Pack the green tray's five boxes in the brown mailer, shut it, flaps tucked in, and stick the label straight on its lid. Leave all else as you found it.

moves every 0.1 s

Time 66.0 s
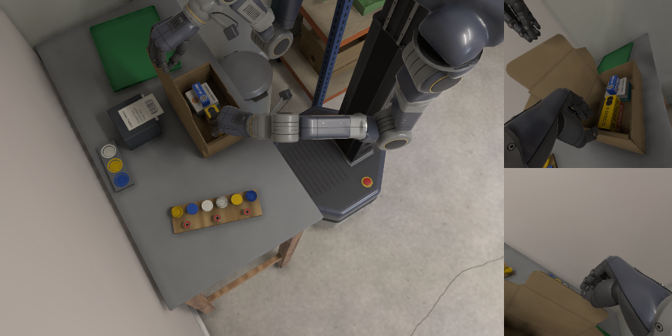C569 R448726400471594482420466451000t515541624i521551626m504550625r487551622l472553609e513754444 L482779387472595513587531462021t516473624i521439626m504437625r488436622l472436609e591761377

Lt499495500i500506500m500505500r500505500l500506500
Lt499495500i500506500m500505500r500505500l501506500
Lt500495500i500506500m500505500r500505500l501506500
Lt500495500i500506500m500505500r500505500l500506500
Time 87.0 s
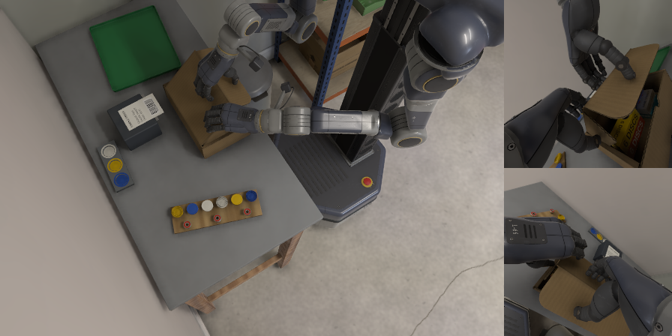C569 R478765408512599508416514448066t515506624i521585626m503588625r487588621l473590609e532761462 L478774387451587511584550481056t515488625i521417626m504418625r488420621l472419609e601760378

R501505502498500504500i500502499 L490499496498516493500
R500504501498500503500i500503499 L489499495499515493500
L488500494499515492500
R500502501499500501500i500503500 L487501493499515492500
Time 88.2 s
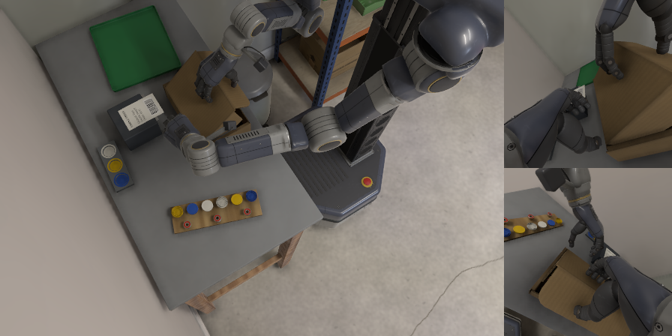C569 R478767408505600503415506447064t516508624i521587626m504587625r487584621l473585609e537761468 L453781382498597525563521425060t515490624i521416626m504416625r488415621l472413609e544743367

R501502500499500501500i500497500l500499500 L484526514499508497500
R499504499498500503500t499505500i500498500m500498500r500498500 L496528513499504498500
R496509498497500505500t499503500i500499500l500499500 L505522509
R493511496t499502500i500501500 L507513505500500500500
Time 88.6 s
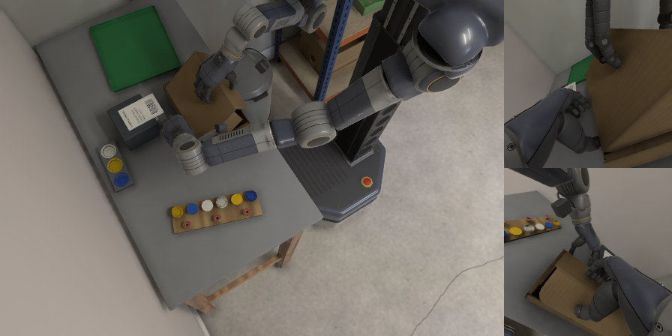C569 R476768408500600500415500447061t516508625i521584625m504585625r487582621l473584609e539761471 L451791386502597525559519421060t515490624i521416626m504415625r488415621l472413609e537737367

R491512494500500500500i500503500m500500501 L505505502
R489512494501500498500t499502500
R489513494501500498500m500501500
R493510496501500499500t500503500
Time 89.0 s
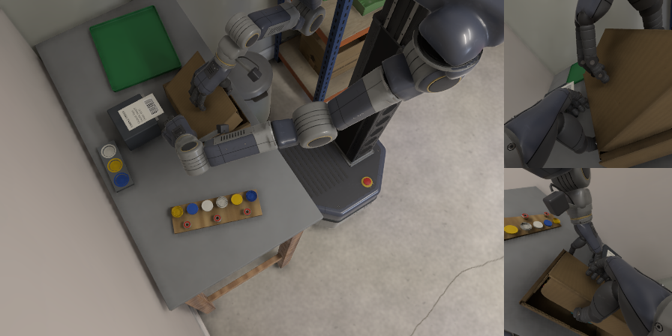C569 R472774405502600501415503447068t515504624i521587625m504586625r487582621l473584609e538761469 L452792387502597525559519421060t515490624i521415626m504416625r488415621l472413609e537737368

R497505499
R499501500500500500500
Rt500504500m500501500r500506500l500503501
Lt501501500
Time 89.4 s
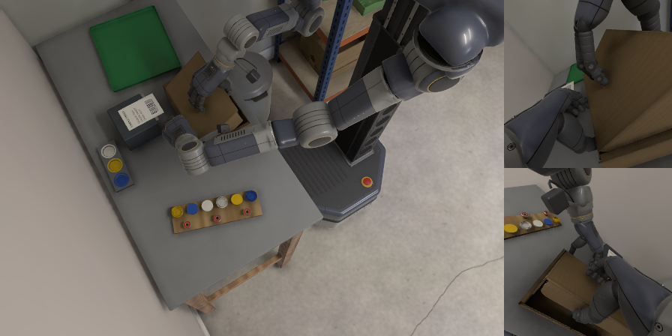C569 R472774405503600502415503447070t515502624i521587625m504587625r487585622l472587610e537761468 L452792387502597525559519421060t515490624i521415626m504416625r488415621l472413609e538738368

R500502500499500502500t500505501
R502504501498500503500t500507501l500503499
R503506502497500505500t500508501
R503508502497500506500t500509501 Lt501501500
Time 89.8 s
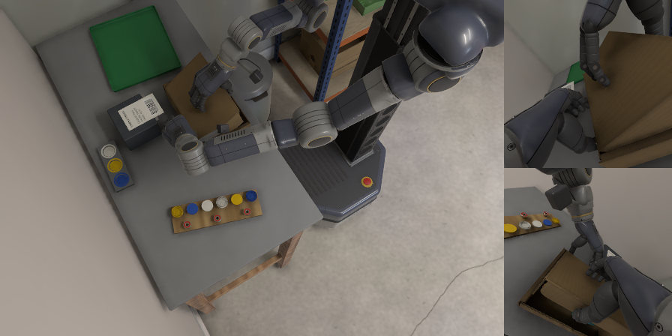C569 R473776405498600499415498447070t515502624i521587625m504587625r487588621l472590609e540761472 L452792387502597525559519421060t515491624i521415626m504416625r488415621l472413609e538738368

R503508502496500507500
R504508502496500507500t500510501
R504507503496500506500t500510500
R504506503497500505500t500511500
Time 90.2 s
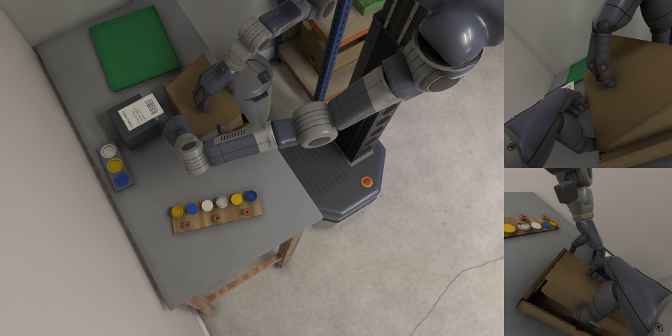C569 R474779406489599493416488448069t515504625i521588625m504589625r487588621l472590609e547759480 L452792387502597525559519421060t515491624i521415626m504416625r488415621l472413609e537737368

R505506503498500503500
R506505503t499507500i500501500m500500501r500502500l500502499
R507505504t499496501i500510500m500508501r500511500l500509497e503497510 Lt502501500
R507505504t499488500i500515499m500515500r500514500l500512495
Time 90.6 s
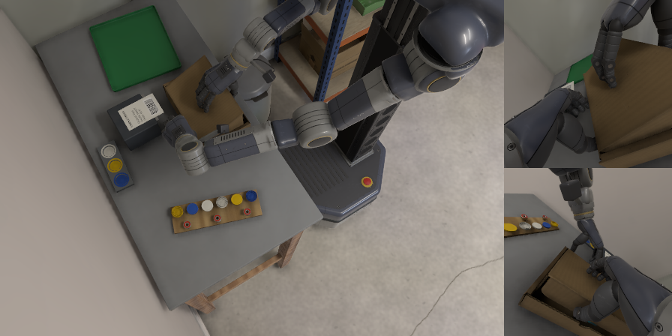C569 R476780407487599492416485448078t515503625i521596625m504596626r487594622l472595607e550757485 L452792387502597525559519421060t515491624i521415626m504416625r488415621l472413609e538737368

R506505504t500487500i500513499m500516500
R505504503t500488498m500513499r500508500l500505497
R506503503i500501500m500508499l500502499
R507503503t500497499i500498501m500503499 L501499500
